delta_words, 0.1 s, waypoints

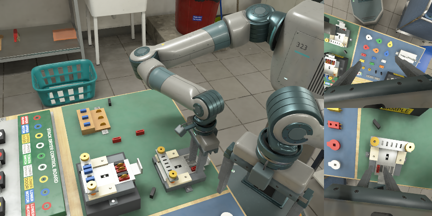R 156 787 622, 0 100 0, -36 0 93, 41. L 213 551 327, 0 100 0, 74 0 -67, 128. Base. Camera 845, 4 66 75, 100 -5 0

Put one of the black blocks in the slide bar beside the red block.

R left 58 up 47 near 39 cw 16 L right 0 tipaway 0 B500501500
